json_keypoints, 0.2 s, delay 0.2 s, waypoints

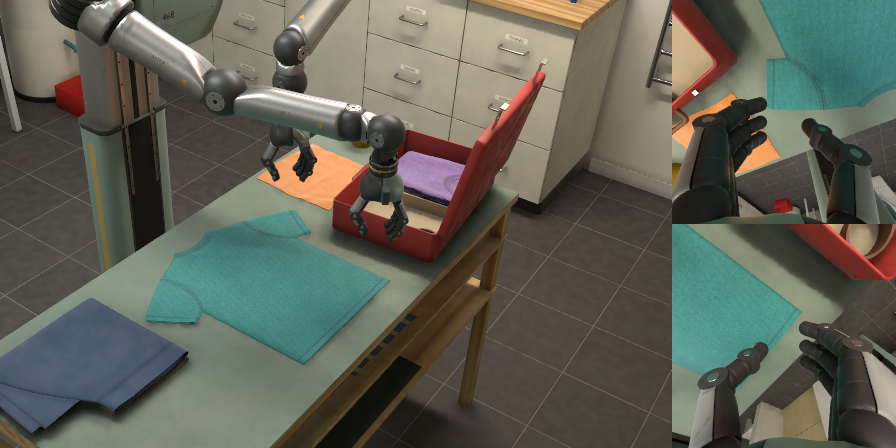R 715 -48 148, 0 0 -100, 75 66 0, 36, tips 0 -28 145, 23 26 146, 0 26 146, -23 26 146. L 426 13 148, -1 0 -100, -53 -85 0, 40, tips 0 30 145, 23 -28 146, 0 -28 146, -23 -28 146. Base. Camera 1445 -1323 1190, -45 68 -58, 82 57 5
{"right": {"points": [714.8, -47.3, 268.0, 693.6, -66.0, 148.0, 735.5, -29.2, 147.9], "thumb": [0.0, -27.7, 144.6], "index": [23.0, 25.7, 146.4], "middle": [0.0, 25.7, 146.4], "ring": [-23.0, 25.7, 146.4]}, "left": {"points": [426.8, 12.4, 267.9, 409.8, -12.8, 148.0, 441.8, 38.1, 147.8], "thumb": [0.0, 30.1, 144.8], "index": [23.0, -27.8, 146.3], "middle": [0.0, -27.8, 146.3], "ring": [-23.0, -27.8, 146.3]}, "base": [0.0, 0.0, 0.000]}

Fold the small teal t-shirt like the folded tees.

{"right": {"points": [715.1, -47.0, 224.6, 694.6, -66.0, 104.6, 736.2, -28.8, 104.6], "thumb": [0.0, -28.2, 144.7], "index": [23.0, 25.8, 146.5], "middle": [0.0, 25.8, 146.5], "ring": [-23.0, 25.8, 146.5]}, "left": {"points": [426.9, 12.9, 224.2, 409.8, -12.4, 104.3, 441.8, 39.0, 104.1], "thumb": [0.0, 30.2, 144.4], "index": [23.0, -28.1, 146.3], "middle": [0.0, -28.1, 146.3], "ring": [-23.0, -28.1, 146.3]}, "base": [0.1, 0.4, 0.000]}
